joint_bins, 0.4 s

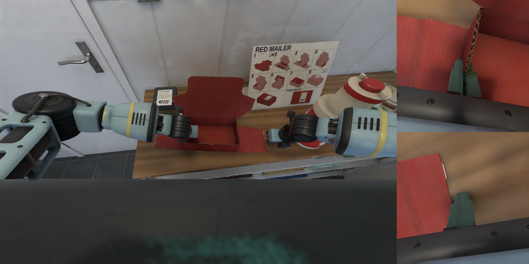R joints 110 63 -123 115 54 -53 71, 452 -337 15, 31 -3 -95, -5 -100 1, 0. L joints 98 22 -108 104 44 -72 93, 489 56 18, 45 -2 -89, -5 -100 0, 2. Torso joints 453. Base. Head 0 57. Camera 153 0 555, 54 0 -84, 0 -100 0

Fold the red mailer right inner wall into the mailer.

127 122 131 130 127 123 134 0 128 128 128 128 128 128 128 0 128 128 128 128 128 128
